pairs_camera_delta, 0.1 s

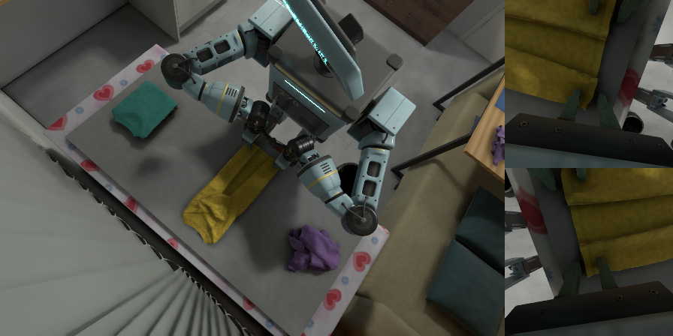R 0 -105 1148, -11 41 90, -60 70 -39, 30. L 106 -22 1139, -30 26 92, 61 -69 39, 32. Base. Camera 1086, 16 -29 -95

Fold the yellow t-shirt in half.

R: position x=+0 y=+1 z=+3 grip=+3 | L: position x=-1 y=+1 z=+3 rotation rx=+0.0 ry=+0.0 rz=+0.0
